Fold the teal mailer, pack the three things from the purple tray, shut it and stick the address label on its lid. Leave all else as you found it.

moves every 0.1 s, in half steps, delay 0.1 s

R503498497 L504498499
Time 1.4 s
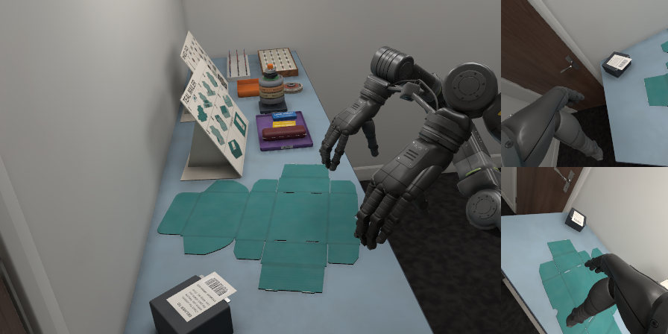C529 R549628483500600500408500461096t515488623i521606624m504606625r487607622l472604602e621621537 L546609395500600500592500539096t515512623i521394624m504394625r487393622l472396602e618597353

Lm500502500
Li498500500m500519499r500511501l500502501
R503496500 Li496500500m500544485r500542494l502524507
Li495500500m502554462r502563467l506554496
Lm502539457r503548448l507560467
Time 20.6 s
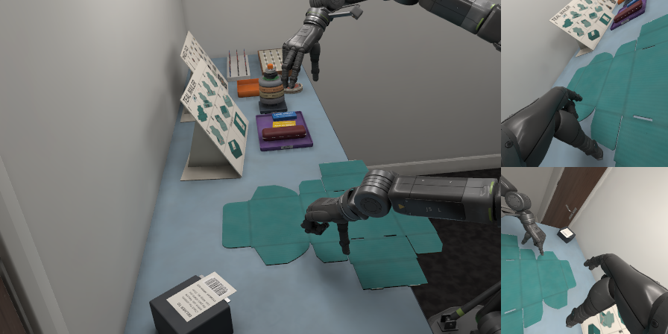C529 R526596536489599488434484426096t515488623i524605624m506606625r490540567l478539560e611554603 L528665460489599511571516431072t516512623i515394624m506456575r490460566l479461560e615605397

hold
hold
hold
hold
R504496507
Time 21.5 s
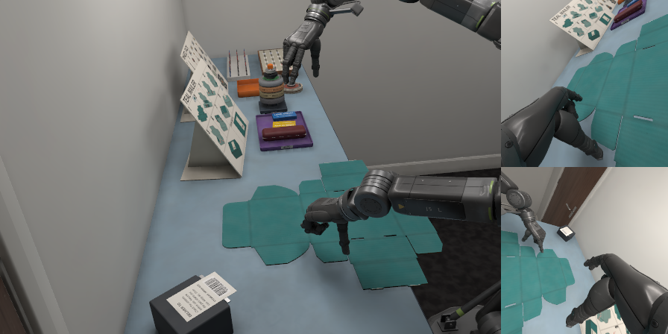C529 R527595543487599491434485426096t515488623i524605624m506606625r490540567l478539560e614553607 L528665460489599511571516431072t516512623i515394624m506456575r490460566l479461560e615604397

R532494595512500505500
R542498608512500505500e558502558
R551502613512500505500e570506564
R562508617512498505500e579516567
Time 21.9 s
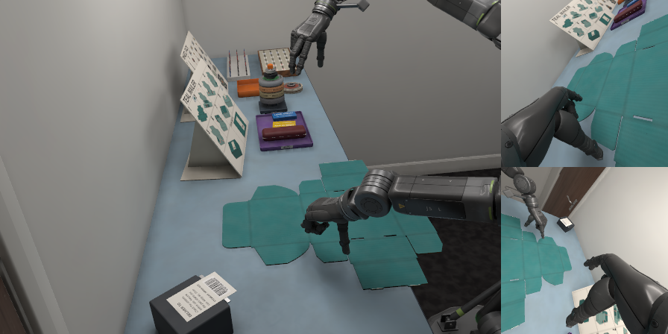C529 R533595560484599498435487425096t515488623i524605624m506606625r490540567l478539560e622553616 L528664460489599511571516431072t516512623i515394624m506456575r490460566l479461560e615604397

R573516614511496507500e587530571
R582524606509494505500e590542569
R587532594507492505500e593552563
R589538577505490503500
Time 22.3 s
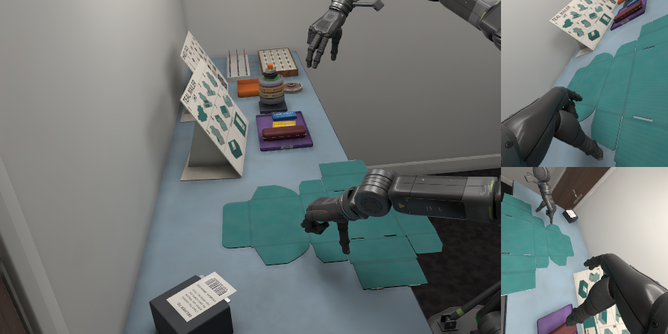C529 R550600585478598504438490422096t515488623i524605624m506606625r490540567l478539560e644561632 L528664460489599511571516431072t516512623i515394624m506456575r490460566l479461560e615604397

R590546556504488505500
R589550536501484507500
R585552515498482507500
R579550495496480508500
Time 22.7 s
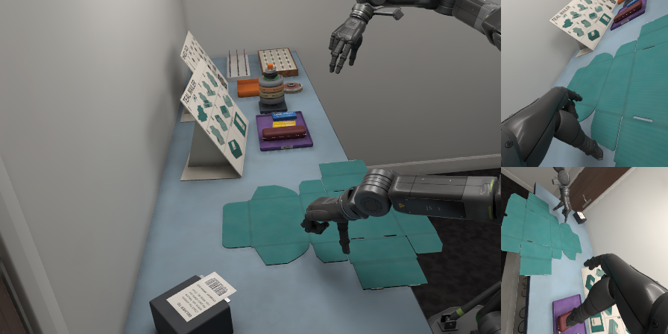C529 R567610593473596502446487417096t515488623i524605624m506606625r490540567l478539560e661579640 L528664460489599511571516431072t516512623i515394624m506456575r490460566l479461560e614604397

R572548477496478511500e558596507 Le498500501
R562540465495478512500e546600499
R553532454493478514500e535600492
R546526452493478514500e525588487
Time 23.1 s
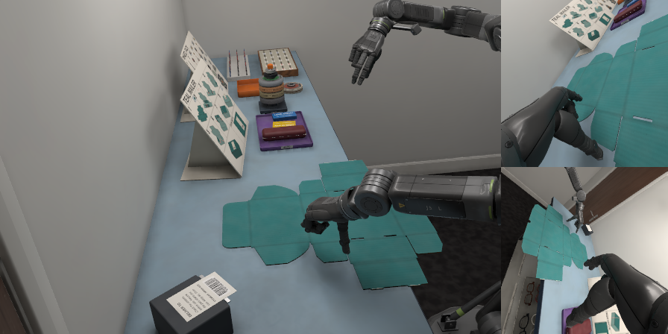C529 R577617588466594496459481411096t515488623i524605624m506606625r490540567l478539560e669593641 L528664460489599511571516431072t516512623i515394624m506456575r490460566l479461560e614604397

R539520450493480514500e520578484
R532512453493482514500e514566483
R525508458495486512500e506552482
R517506468498490510500e504542486
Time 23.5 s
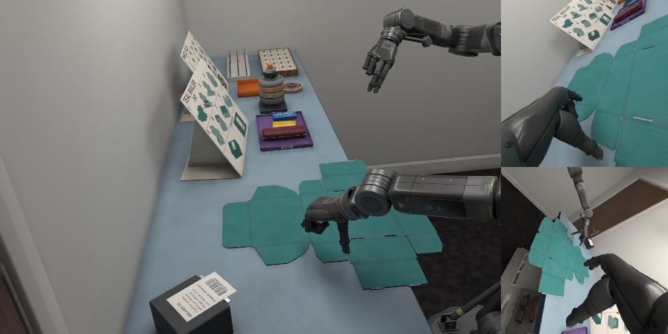C529 R585622578458590486474473407096t515488623i524605624m506606625r490540567l478539560e674612637 L528664460489599511571516431072t516512623i515394624m506456575r490460566l479461560e614604397

R512502477498492507500e500528490
R507498486e498516494
hold
hold
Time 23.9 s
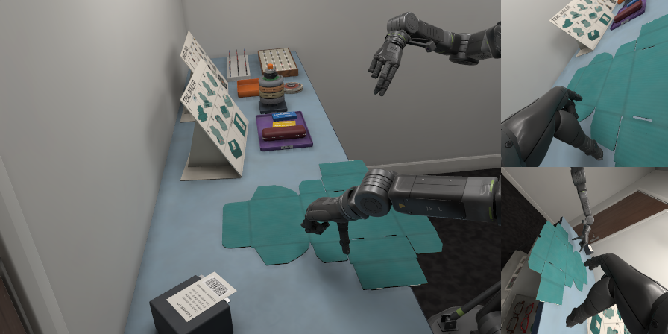C529 R586622575456588484478472407096t515488623i524605624m506606625r490540567l478539560e674616636 L529664460489599511571516431072t516512623i515394624m506456575r490460566l479461560e614604397

hold
hold
Le506516501
Le511538504
Le514548507
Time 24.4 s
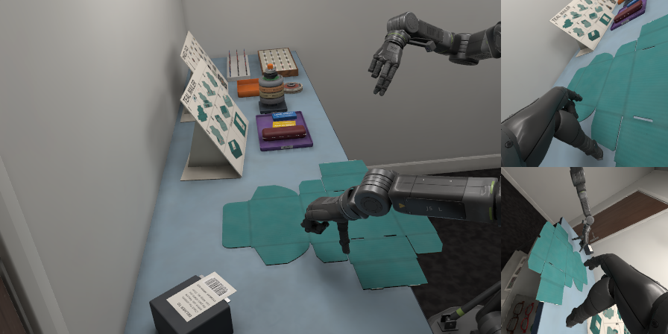C529 R586622575456588483478471407096t515488623i524605624m506606625r490540567l478539560e674616636 L528664460489599511571516431072t516512623i515394624m506456575r490460566l479461560e615605397

Le513550510
Le513550513
L502498499e514552517
Le512552521
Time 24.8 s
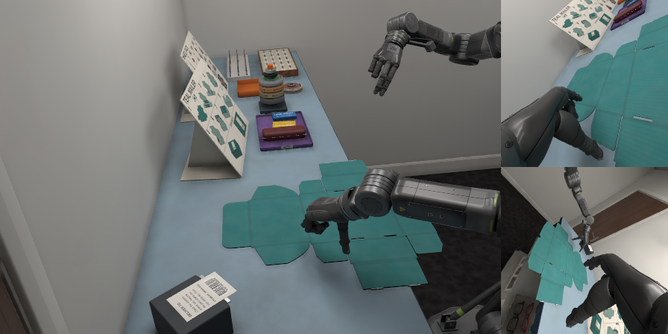C529 R586622575456588483478471407096t515488623i524605624m506606625r490540567l478539560e674616636 L528664460489599511571516431072t516512623i515394624m506456575r490460566l479461560e618617400

Le512550524
Le513552528
Le511550532
Le510550538
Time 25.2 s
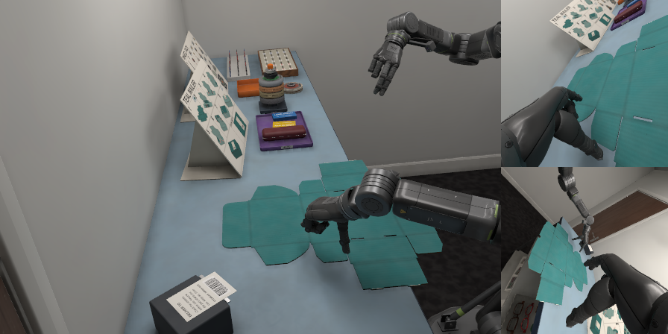C529 R586622575456588483478471407096t515488623i524605624m506606625r490540567l478539560e674616636 L529664460489599512571516431072t516512623i515394624m506456575r490460566l479461560e620627406

Le509546542
Le508544545
Le507542549
Le506540552
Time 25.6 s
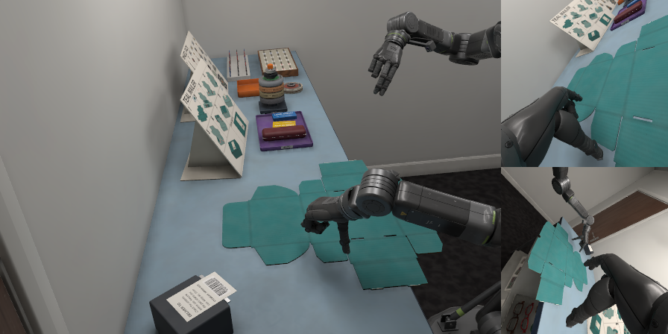C529 R586622575456588483478471407096t515488623i524605624m506606625r490540567l478539560e674615636 L528664460489599512571516431072t516512623i515394624m506456575r490460566l479461560e621634412

hold
hold
L500498497
hold
hold
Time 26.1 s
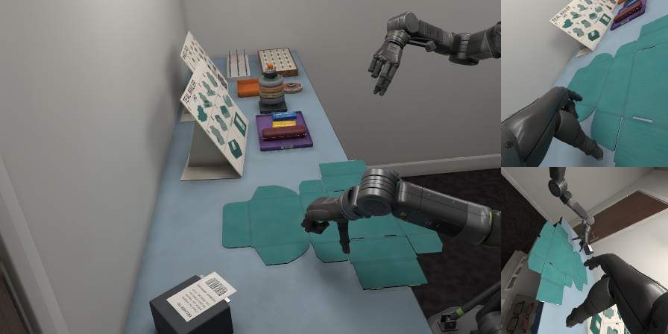C529 R586622575456588483478471407096t515488623i524605624m506606625r490540567l478539560e674616636 L528664460489599511571516431072t516512623i515394624m506456575r490460566l479461560e622639418

hold
Re498514494
Re488540482
Re477562469 Le502506506
Re470572463
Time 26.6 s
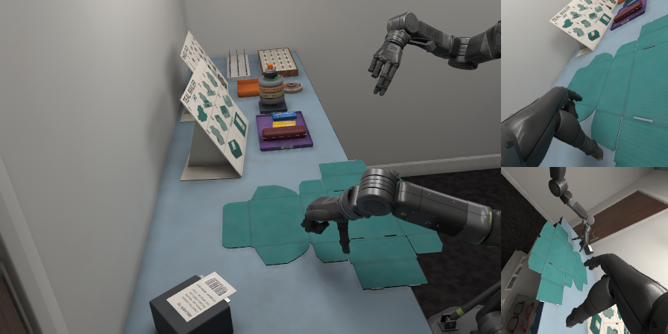C529 R586622575456588483478471407096t515488623i524605624m506606625r490540567l478539560e671622632 L528664460489599511571516431072t516512623i515394624m506456575r490460566l479461560e622639419

Re464572457
Re462570451
Re458566446
Re461556449
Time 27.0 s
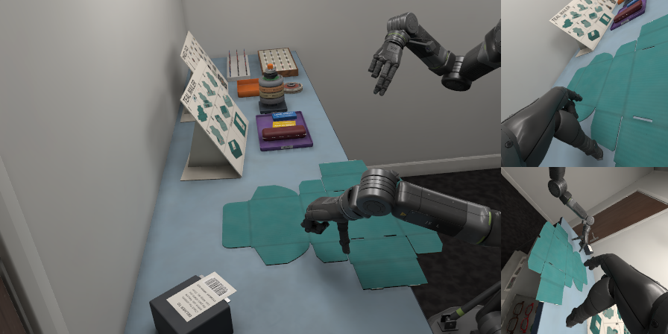C529 R586622575456588483478471407096t515488623i524605624m506606625r490540567l478539560e664636623 L528664460489599511571516431072t516512623i515394624m506456575r490460566l479461560e622639419

hold
hold
hold
R486520465503496497500e482504494 L534500503500488500500t500496501i500501500
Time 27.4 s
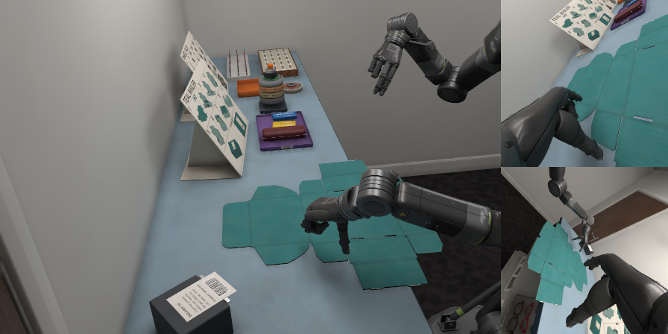C529 R586622575456588483478471407096t515488623i524605624m506606625r490540567l478539560e661640619 L528664460489599511571516431072t516512623i515394624m506456575r490460566l479461560e622639419

R469542430509492495500e463506486 L566502508501476502500t500490502i500507502
R458554411511490494500e447508479 L586506510501468502500t500486501i500512501
R456554409512490495500e443508472 L584504511500468500500i500515497
R456554409509490495500e441514463 L583508512499470498500t500493500i500512494
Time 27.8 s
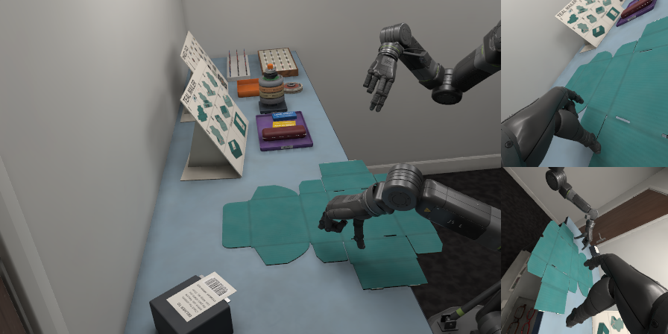C529 R578632561460591487483478404096t515488623i524605624m506606625r490540567l478539560e652641616 L542665462486599509582516446051t516499626i515409625m506456575r490460566l479461560e635649416

R456554409509490495500e439516454 L582506515500470500500i500511486
R456556409509490495500e438518447 L585508518500470503500t500499497i501510486
R456556409510490497500e439518439 L586504523501472504500t500495492i500503492
R456554409510490497500 L585504528502476509500t500489484i500502496
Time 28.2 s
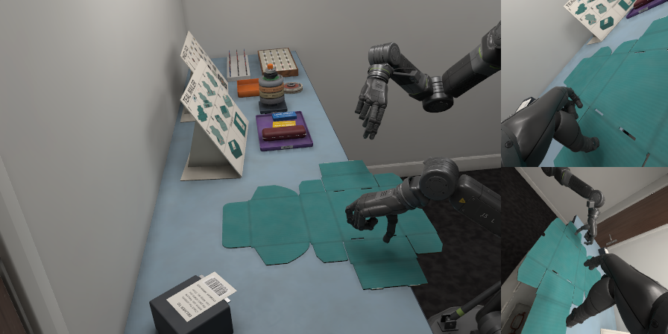C529 R570643543465593490488485402096t515488623i524605624m506606625r490540567l478539560e639644606 L558667465483598506591518463039t516494622i516422609m506456575r490460566l479461560e650656417

R456554409509490495500 L586502535503478513500t500490486i499499500
R456556409509490495500 L587502540504478515500t500491498i501508497m500500498r500500499l500500499
R456556409509490495500 L587500540504478517500t499505504i500501499m500500499r500499500l500499500
R458556411510490497500 L584502540503478516500t500501497i500500499l500500501
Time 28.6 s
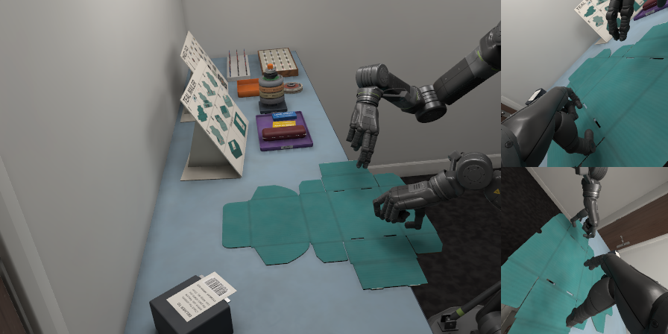C529 R562653528469595494494491401096t515488623i524605624m506606625r490540567l478539560e631645596 L573667472474596506593527477027t516483612i516426607m506456574r490460565l479461559e663662422

R456556412510490497500 L583504538503478516500t500500493i499497500m500500501r500500501l500500501
R460556419507492496500 L573518538504480517500e612504548
R467554431507494496500 L560534539504484520500e600494524
R480556457504496499500 L540546537501488520500e578490513
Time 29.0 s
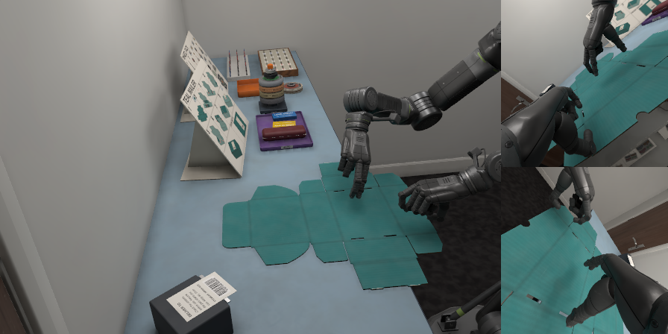C529 R553666511473596499500499400096t515488623i524605624m506606625r490540567l478539560e620645579 L589670480460592504591540492029t516484607i516423607m506456574r490460566l479461560e690665433

R492554481 L521548529501492517500e549492506
R499546498 L500542518500496510500e518496503
R500534503 L484532508
R498526501 L467516501e467506491
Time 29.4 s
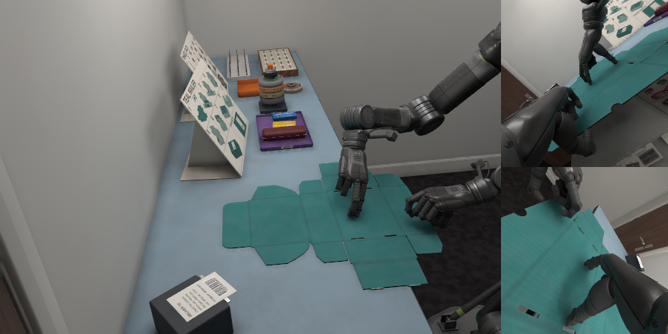C529 R552674508472596498501499400096t515488623i524606624m506606625r490540567l478539560e621647577 L590678484453588502588547495029t516484607i516423607m506456574r490460566l479461560e695664434

R500530500502500499500 L461506496e457508489
R500530500 L468502495
L483500496500500500500
Rt502501501
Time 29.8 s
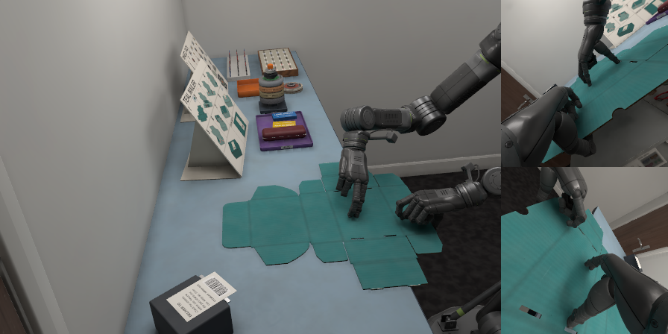C529 R552674508471596497502497400096t514487623i522606624m506606625r490540567l478539560e622647577 L585679484453588502588547495029t516484607i516423607m506456574r490460566l479461560e689665432

hold
Rt503502501i502499501 L496500498
hold
Ri503499500
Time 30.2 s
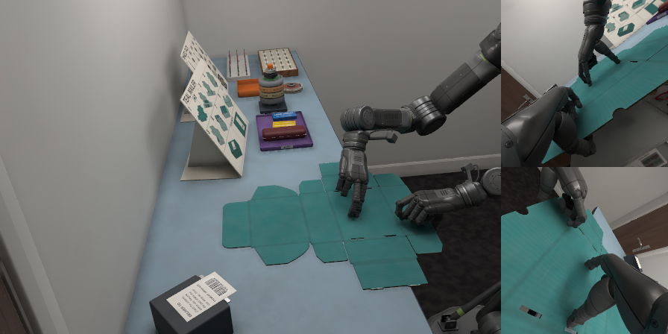C529 R552674508471596497502497400096t514486622i522606624m506606625r490540567l478539560e622647577 L585679484453588502588548495029t516484607i516423607m506456574r490460566l478461560e689665432

Rt504503501i503499500 L493502498
L490504498
Ri503500500 L492502496
Rt504505502
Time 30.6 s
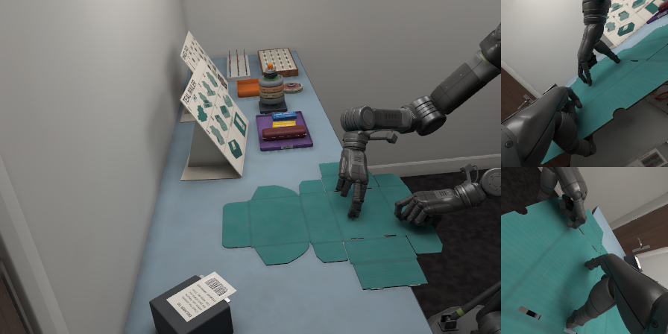C529 R552674508471596497502497400096t514485622i523605624m506606625r490540567l478539560e622647577 L585680484453588502588547495029t516484607i516423607m506456574r490460566l478461560e689665432

Rm501501500
Ri504501500 L493500498
Rt504505502m500501500
Rt504506502m500501500 L493482498t500499500
R500528503 L493454498
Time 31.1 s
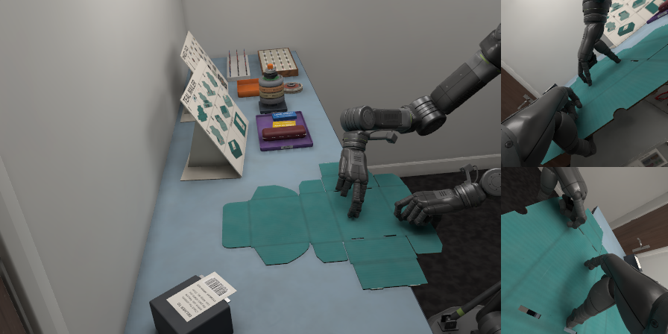C529 R552674508471596497501497400096t515487623i523606624m507607625r490540567l478539560e622647577 L585679484453588502588547495029t516484607i516423607m506456574r490460566l478461560e688665432

R503526503 L483434498
Rt504505502 L469430497
Ri503498501 L453434497e431506505
L443442497e409500487
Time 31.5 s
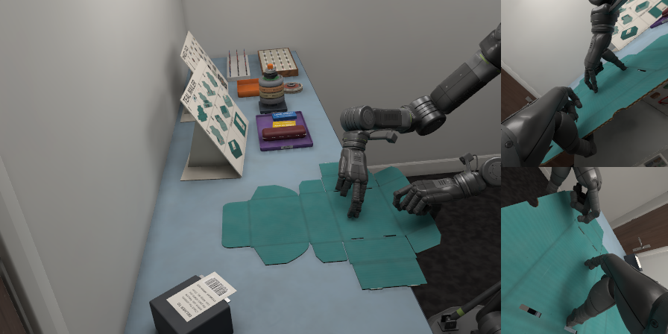C529 R552674509471596498501498400096t515488623i523607624m506608625r490540567l478539560e622647577 L582668483453588502588547495030t516485608i516423607m506456574r490460566l478461560e680666434

Ri504497501m500499501 L433458498500502497500t499497498e401494483
Rt505504502 L425474497501500494500e405492495
Rm500498501 L423490498500500490500
R503528503i504496502 L429506499499500483500t499497498e419486505
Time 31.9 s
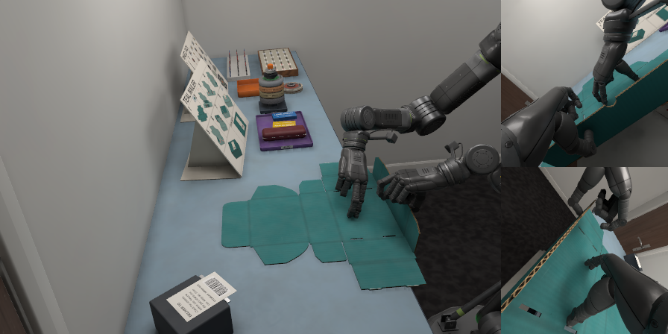C529 R552674508471596498501498400096t515488623i523608624m506607625r490540567l478539560e622647577 L571662483454589502589546495030t516485608i516423607m506456574r490460566l478461560e667665432

L439516498499500480500e421480492
Ri504495502 L451522497499500480500e430478487
Rm500498500 L466520497500500484500
L480512498500500490500
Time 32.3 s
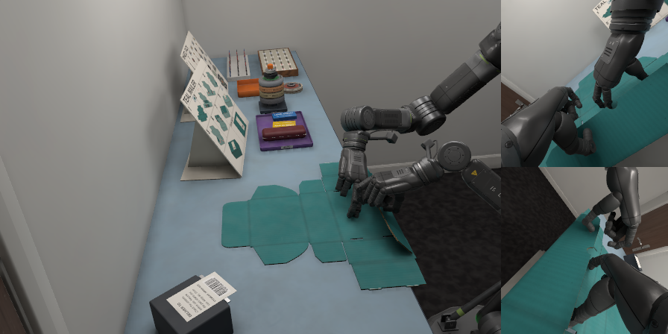C529 R552674508471596497501497400096t515487623i524606624m506607625r490540567l478539560e622647577 L561665483465594502593535495027t516482606i516423607m506456574r490460566l478461560e652662432

Lt500500499
hold
Ri504495502 L472500492499508496500
L446488485499518486500e448478493
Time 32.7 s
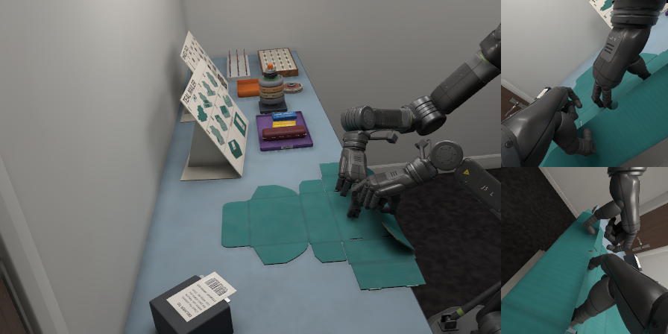C529 R552674508471596497501498400096t515488623i524607624m506606625r490540567l478539560e622647577 L560665483469595501595531495028t516483606i516423607m506456574r490460566l478461560e649661432

L433486478498528481500t499500499
Ri504494502 L435486478497534484500
Rt506504502 L450500477497536487500
L459504479497536490500t499501500
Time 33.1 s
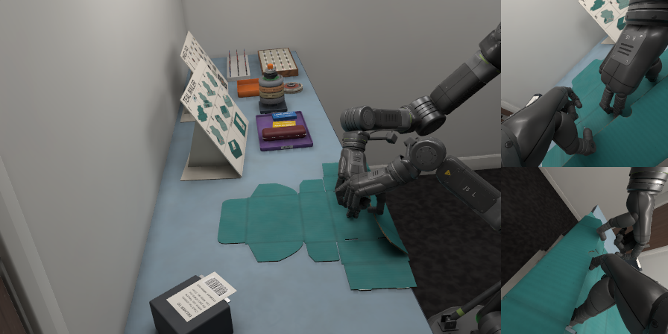C529 R551674508471596497501498400096t515488623i524606624m506606625r490540567l478539560e622647577 L550663480479598504595521479027t516482606i516423607m506456574r490460566l479461560e638655429

L465508480496538493500t500502500
L465506482496538493500
L465506480498538494500t501501500
Rm501501501 L467504478499538493500
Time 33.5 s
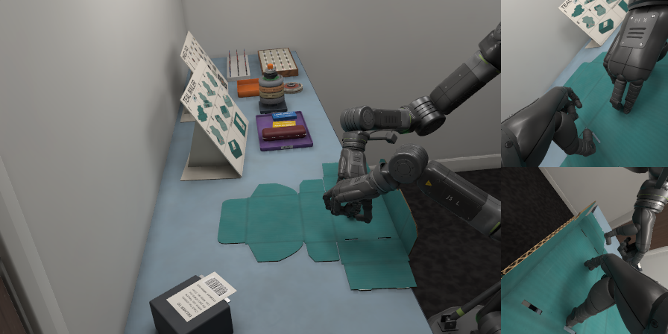C529 R551674508471596497501498400096t515488623i524606624m506605625r490540567l478539560e622647577 L542665476488599505587513452028t516483607i516423607m506456574r490460566l479461560e629647421

L471506474499538496500
Rm501501500 L474508472499538498500
L478512467499538498500
L479510465499538498500
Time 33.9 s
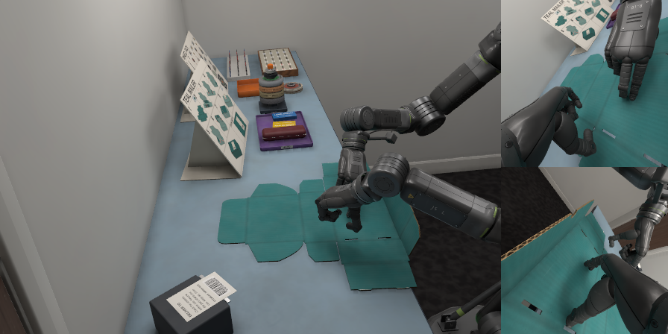C529 R551674508471596497501497400096t515488623i524606624m506605626r490540567l478539560e622647577 L537666470492599507572511431029t516483607i516423607m506456574r490460566l479461560e623640418

Rm501502500 L479510465500538500500
Rt505505502 L478510467500540500500
L479512468500540500500
L479510468499538498500
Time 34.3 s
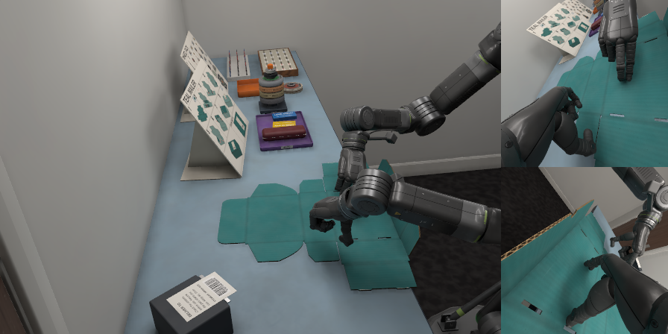C529 R551674508471596497501497400096t515488623i524606624m506606625r490540567l478539560e622647577 L533668464494599508554510416029t516483607i516423607m506456574r490460566l479461560e619636418

Rm500502500 L479512468497538500500
L478510467497538500500
L485520476500530500500
Rt504505502 L493536488500516500500
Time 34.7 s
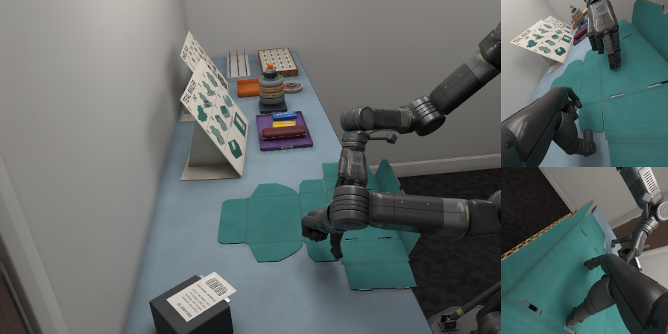C529 R551674508471596497501498400096t515488623i524606624m506606625r490540567l478539560e622647577 L529671458497600509531509405029t516483607i516423607m506456574r490460566l479461560e610627422

L499538498
L500522500
hold
Ri503495501
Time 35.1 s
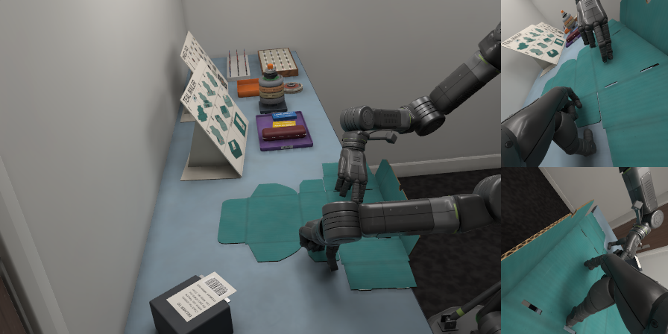C529 R551674508471596497501497400096t515488623i524606624m506606625r490540567l478539560e622647577 L528677456498600509524509403029t516483607i516423607m506456574r490460566l479461560e607624426

hold
Ri503495501
Ri503496501
Ri503497500m501502499 L503498503
Ri503498500 L504496505
hold
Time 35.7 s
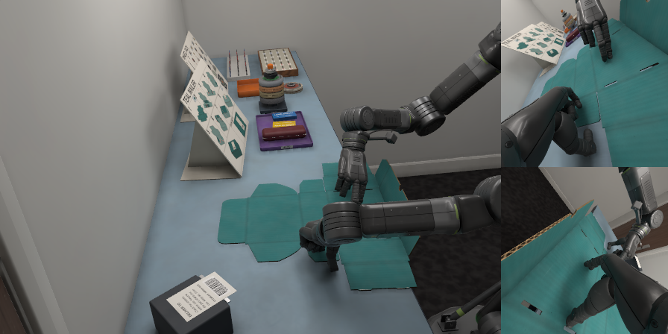C529 R551674508471596497501497400096t515487623i524605624m506607625r490540567l478539560e622647577 L528677456498600509524509403029t516483607i516423607m506456574r490460566l479461560e607624426

Ri504499500m499499501
Ri504500500
Ri504500499
R505526506m500498500
R505518506i504501499
R505510506
R506508508503496497500m500498500
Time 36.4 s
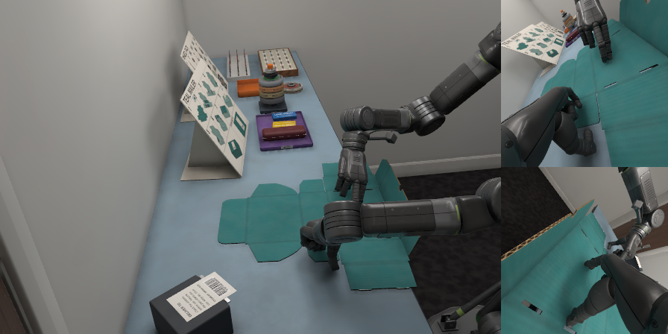C529 R551674508471596498501498400096t515488623i524606624m506607625r490540567l478539560e622647577 L529676457498600509524509403029t516483607i516423607m506456574r490460566l479461560e608625425

R509508508502490499500i504502499
R512508508502488499500i504502499
R512510508502488499500m500501500
R511518507t503502500
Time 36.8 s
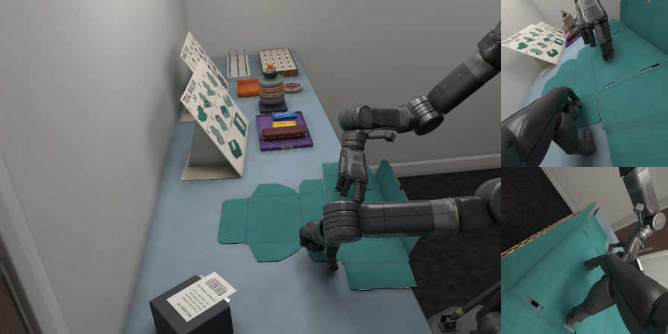C529 R552674509472596497505499400096t516490624i525606624m506606625r490540567l478539560e621647578 L528677457498600509524509403029t516483607i516423607m506456574r490460566l479461560e608625425

R507526505t503500500i503503498
R507528505t503500500
hold
Rt503500500i504503498
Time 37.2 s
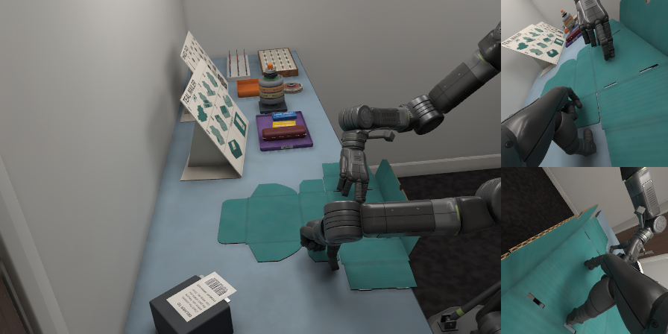C529 R552674509471596496508498400096t515490623i524607624m506606625r490540567l478539560e621647578 L529676457498600509524509403029t516483607i516423607m506456574r490460566l479461560e608625425

hold
Ri504504498m501500501
Rt504499500
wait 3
Rt504498499i504505497
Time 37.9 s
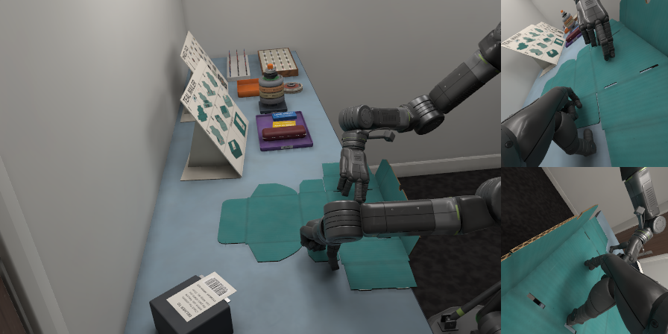C529 R552674509471596496508498400096t515489623i524607624m506606625r490540567l478539560e621647578 L529676457498600509524509403029t516483607i516423607m506456574r490460566l479461560e608625425

hold
Rm501501500
Rt505498499
Ri504505497
hold
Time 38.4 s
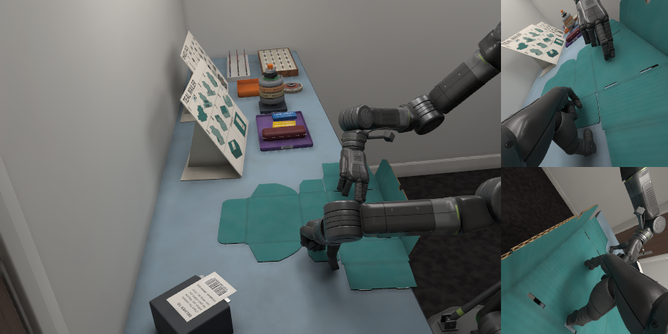C529 R552674509471596495508498400096t515489622i524608624m506606625r490540567l478539560e622647578 L529676457498600509524509403029t516483607i516423607m506456574r490460566l479461560e608625425

Rt504498499
Rt501499499
Rt503499499m501501501
Rt504499500
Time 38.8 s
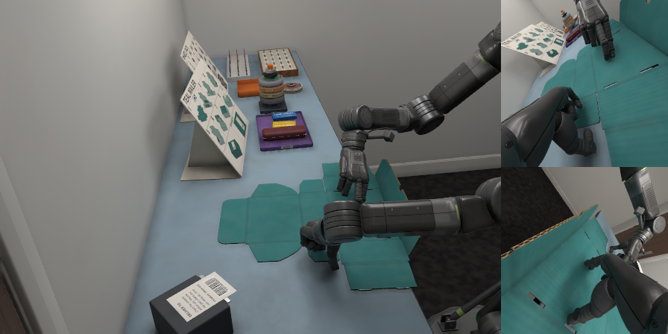C529 R552674509471596495508497400096t514490622i524608623m506607625r490540567l478539560e622647578 L529676457498600509524509403029t516483607i516423607m506456574r490460566l479461560e608625425

Rt502499500 L491500502500502500500
R505524503 L480500504500508500500
Rt504498499i503505497 L472500507500510500500
Rt503498499 L482504507500508500500e451414563
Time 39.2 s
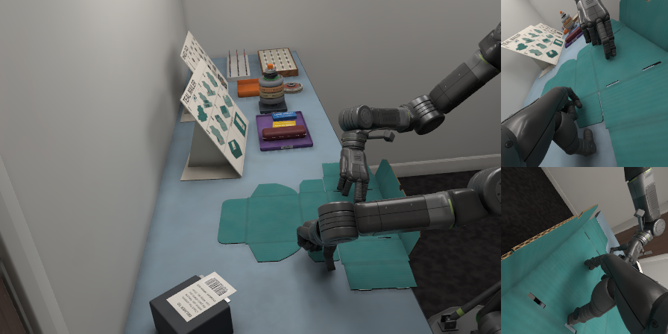C529 R552674509471596495508497400096t514490622i524608623m506606625r490540567l478539560e622647578 L526677457498600509521509403029t516483607i516423607m506456574r490460566l479461560e605621428

Rt502498499m502500500 L495508504e465428552
Rt504498500 L503510503e486472524
R505524503t503498500 L501504507e503510500
Rt500498499 L500502510e509526492
